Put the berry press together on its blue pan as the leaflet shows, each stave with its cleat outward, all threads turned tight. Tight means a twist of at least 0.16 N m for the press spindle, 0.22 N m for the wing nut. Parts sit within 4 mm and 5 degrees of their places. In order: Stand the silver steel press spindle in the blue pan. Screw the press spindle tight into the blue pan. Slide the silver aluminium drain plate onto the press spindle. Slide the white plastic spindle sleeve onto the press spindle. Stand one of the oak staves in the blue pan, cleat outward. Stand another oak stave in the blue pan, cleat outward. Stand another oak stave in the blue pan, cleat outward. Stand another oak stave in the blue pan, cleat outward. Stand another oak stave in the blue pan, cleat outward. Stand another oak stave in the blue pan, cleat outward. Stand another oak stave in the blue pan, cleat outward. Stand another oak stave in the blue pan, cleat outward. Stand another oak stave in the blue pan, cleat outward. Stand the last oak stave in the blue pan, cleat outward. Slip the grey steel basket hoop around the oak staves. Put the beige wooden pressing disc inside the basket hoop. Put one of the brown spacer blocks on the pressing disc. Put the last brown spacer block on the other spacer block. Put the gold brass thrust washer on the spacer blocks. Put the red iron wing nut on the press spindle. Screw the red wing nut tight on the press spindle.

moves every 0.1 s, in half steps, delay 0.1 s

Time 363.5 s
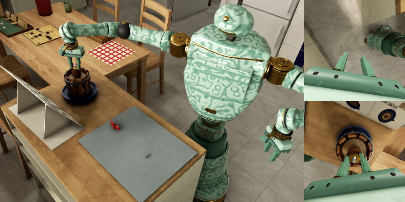C542 R403712553500600500401500512030e469668583 L630724423499600500481500598039e700674441

hold
R502496499
R500478500
R504460498500502500503
R513448485500510500500
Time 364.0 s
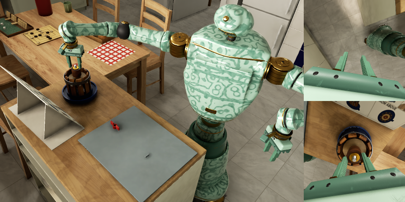C542 R403710553500600500401500512044e468668583 L630724423499600500481500598039e700674441

R527450468500518500508
R543484448502522499500
R556522434502522499505
R562546428500520500500
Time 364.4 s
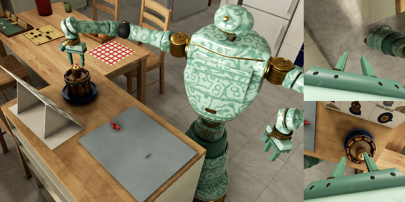C542 R409703547499600500403499523053e469668583 L630724423499600500481500598039e700674441

R564552428499518498506
R564554428499518498500
R563554426499518498505
R562554428499518498500
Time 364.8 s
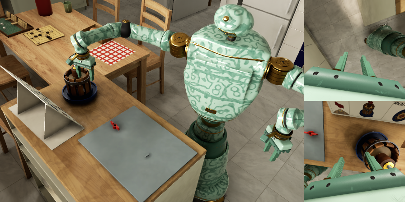C542 R423714530499600501407499538069e470667586 L630724423499600500481500598039e700674441

R564556428499518498504
R564554428499518498500
R561552427499518498504
R561554427499518498500
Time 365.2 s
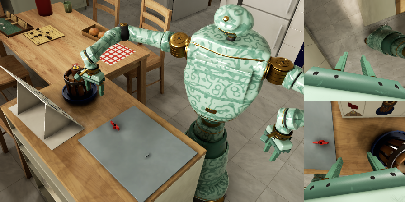C542 R435724517500600501412499548073e468670581 L630724423499600500481500598039e700674441

R562552428498518501503
R564552428498518501500e485516452
R562552428497518499503e487516447
R558548428499518498500e489522441
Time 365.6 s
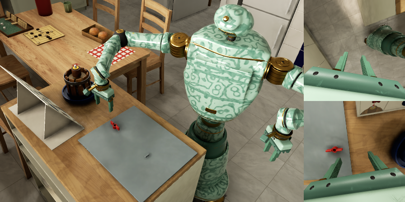C542 R448736502500600501420500560080e465674572 L630724423499600500481500598039e700674441

R557548435500516500500
R546538447500512500500
R532526464498508501500
R517512484
